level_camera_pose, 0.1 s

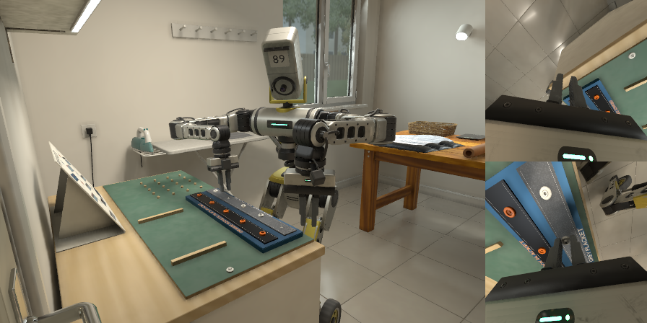R -80 375 1073, 5 99 -11, 91 0 42, 17. L 145 314 645, 0 100 0, -96 0 26, 14. Base. Camera 1245, -1 25 97, 100 4 0
R480594518505599489591500542017 L536578411500600500404500526014 B500500500

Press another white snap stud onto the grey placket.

R481596518505599489591500542000
